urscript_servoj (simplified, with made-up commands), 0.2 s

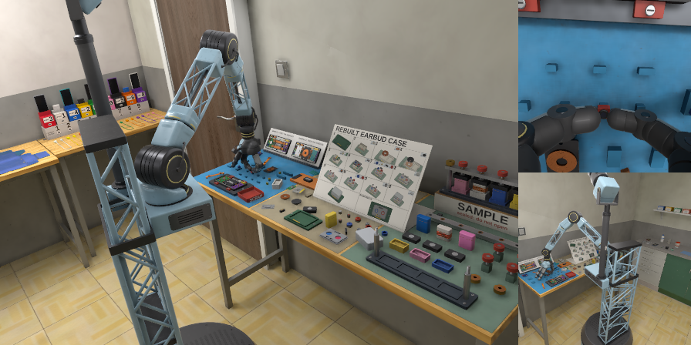R joints -31 47 16 102 -18 33 -46, 550 465 17, -1 3 -100, -23 97 3, 6, tips 0 -16 158, 30 118 163, 0 13 160, -30 117 163. Torso joints 555. Camera -138 -1312 851, 34 85 -41, 90 -42 -12
servoj([-0.5420, 0.8198, 0.2752, 1.7775, -0.3205, 0.5727, -0.8031])
rq_move(245)
set_thumb([0.000, -0.016, 0.158])
set_index([0.030, 0.118, 0.163])
set_middle([0.000, 0.013, 0.160])
set_ring([-0.030, 0.117, 0.163])
set_torso([0.555])

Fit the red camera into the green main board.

servoj([-0.5427, 0.7976, 0.2775, 1.7848, -0.3101, 0.5861, -0.7902])
rq_move(249)
set_thumb([0.000, -0.016, 0.157])
set_index([0.030, 0.120, 0.162])
set_middle([0.000, 0.012, 0.159])
set_ring([-0.030, 0.115, 0.164])
